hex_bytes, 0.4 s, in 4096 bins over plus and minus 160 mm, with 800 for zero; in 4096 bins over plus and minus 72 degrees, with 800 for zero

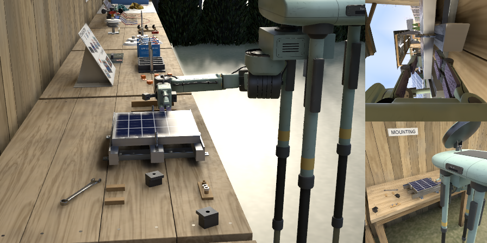R -65 522 1783, 9 12 -99, -2 99 11, 40. Base. Camera 599, 0 31 95, 100 1 0

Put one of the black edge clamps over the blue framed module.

82D50985F6867E874F883800800800
